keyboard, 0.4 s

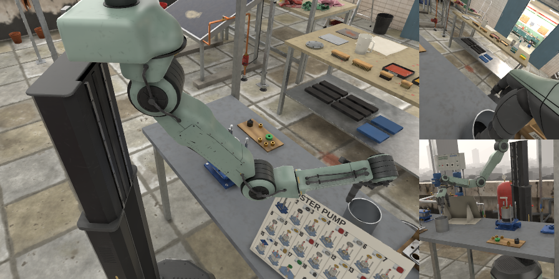R 528 836 712, -8 99 8, 68 -1 74, 76, tips 19 -8 149, 19 121 150, 8 53 89, -13 49 80. Base. Camera 1049, 0 65 76, 100 0 0

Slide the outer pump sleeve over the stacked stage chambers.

> d38 f35 s25 k1 q5 l2 x1
